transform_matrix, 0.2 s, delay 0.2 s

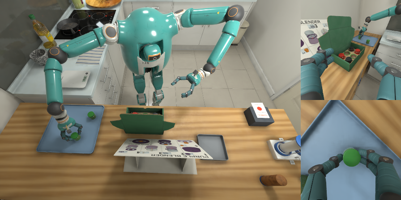R 494 -588 49, 29 -3 -96, 42 -89 16, 36, tips 0 -27 145, 12 26 146, -12 27 146. L 429 95 218, 30 -93 -21, -95 -30 1, 84, tips 0 51 145, 12 -50 146, -12 -50 147. Base. Camera 872 -180 882, -52 12 -85, 24 97 -1
right matrix: 0.859 0.424 0.287 0.494 0.451 -0.892 -0.031 -0.588 0.242 0.156 -0.957 0.049; gripper: 0.036; thumb: 0.000 -0.027 0.145; index: 0.012 0.026 0.146; middle: -0.012 0.027 0.146
left matrix: 0.070 -0.953 0.295 0.429 -0.201 -0.304 -0.931 0.095 0.977 0.006 -0.212 0.218; gripper: 0.084; thumb: 0.000 0.051 0.145; index: 0.012 -0.050 0.146; middle: -0.012 -0.050 0.147
base: 0.000 0.000 0.000

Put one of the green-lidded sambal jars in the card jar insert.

right matrix: 0.857 0.423 0.293 0.488 0.450 -0.893 -0.026 -0.574 0.251 0.154 -0.956 0.103; gripper: 0.021; thumb: 0.000 -0.013 0.141; index: 0.012 0.016 0.144; middle: -0.012 0.015 0.143
left matrix: 0.070 -0.953 0.296 0.429 -0.200 -0.304 -0.932 0.095 0.977 0.006 -0.212 0.219
